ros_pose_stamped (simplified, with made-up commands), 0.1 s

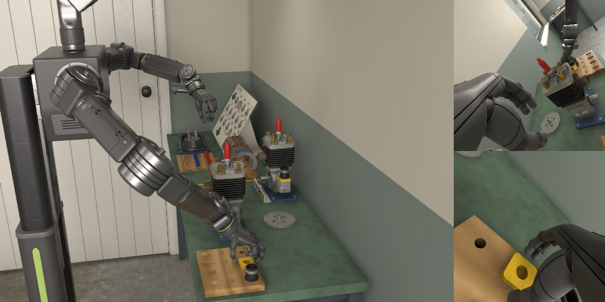R 488 -270 39, 0 0 -100, 100 1 0, 52, tips 13 7 104, 20 71 105, 6 71 105, -8 33 56, -18 33 50. L 450 230 311, 12 -29 -95, -36 88 -31, 32, tips 13 -17 104, 20 -62 105, 5 -61 105, -9 -34 56, -18 -33 50. Base. Camera 248 -1393 776, 16 93 -34, 98 -17 -2
right_pose: {position: {x: 0.4885, y: -0.2703, z: 0.0391}, orientation: {x: 0.705, y: 0.709, z: 0.000, w: 0.000}}
right_gripper: {position: 0.0516}
right_thumb: {thumb_x: 0.0126, thumb_y: 0.0073, thumb_z: 0.1044}
right_index: {index_x: 0.0201, index_y: 0.0714, index_z: 0.1051}
right_middle: {middle_x: 0.0055, middle_y: 0.0715, middle_z: 0.1050}
right_ring: {ring_x: -0.0084, ring_y: 0.0334, ring_z: 0.0556}
right_little: {little_x: -0.0181, little_y: 0.0326, little_z: 0.0502}
left_pose: {position: {x: 0.4504, y: 0.2304, z: 0.3114}, orientation: {x: -0.193, y: 0.968, z: -0.155, w: 0.033}}
left_gripper: {position: 0.0320}
left_thumb: {thumb_x: 0.0125, thumb_y: -0.0170, thumb_z: 0.1041}
left_index: {index_x: 0.0196, index_y: -0.0616, index_z: 0.1052}
left_middle: {middle_x: 0.0053, middle_y: -0.0615, middle_z: 0.1049}
left_ring: {ring_x: -0.0087, ring_y: -0.0338, ring_z: 0.0556}
left_little: {little_x: -0.0180, little_y: -0.0329, little_z: 0.0498}
base: {forward: 0.0000, left: 0.0000, turn_left: 0.000}

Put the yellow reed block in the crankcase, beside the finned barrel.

right_pose: {position: {x: 0.4888, y: -0.2699, z: 0.0329}, orientation: {x: 0.705, y: 0.709, z: 0.000, w: 0.001}}
right_gripper: {position: 0.0517}
right_thumb: {thumb_x: 0.0126, thumb_y: 0.0072, thumb_z: 0.1044}
right_index: {index_x: 0.0201, index_y: 0.0716, index_z: 0.1051}
right_middle: {middle_x: 0.0055, middle_y: 0.0716, middle_z: 0.1050}
right_ring: {ring_x: -0.0085, ring_y: 0.0336, ring_z: 0.0550}
right_little: {little_x: -0.0179, little_y: 0.0325, little_z: 0.0503}
left_pose: {position: {x: 0.4503, y: 0.2303, z: 0.3114}, orientation: {x: -0.193, y: 0.968, z: -0.156, w: 0.033}}
left_gripper: {position: 0.0325}
left_thumb: {thumb_x: 0.0124, thumb_y: -0.0168, thumb_z: 0.1040}
left_index: {index_x: 0.0196, index_y: -0.0618, index_z: 0.1052}
left_middle: {middle_x: 0.0053, middle_y: -0.0608, middle_z: 0.1048}
left_ring: {ring_x: -0.0083, ring_y: -0.0339, ring_z: 0.0552}
left_little: {little_x: -0.0177, little_y: -0.0330, little_z: 0.0499}
